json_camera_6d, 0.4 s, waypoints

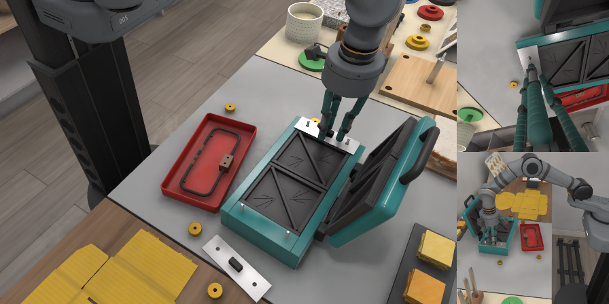R 225 -46 776, 0 64 77, -8 77 -64, 30. Base. Camera 647, 1 -64 -77
{"arm": {"position": [0.225, -0.046, 0.776], "rotation": [0.997, 0.061, -0.045, -0.075, 0.767, -0.638], "gripper": 0.030}, "base": [0.000, 0.000, 0.000]}

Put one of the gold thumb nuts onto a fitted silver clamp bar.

{"arm": {"position": [0.219, -0.064, 0.763], "rotation": [1.000, 0.022, -0.012, -0.025, 0.769, -0.639], "gripper": 0.030}, "base": [0.000, 0.000, 0.000]}
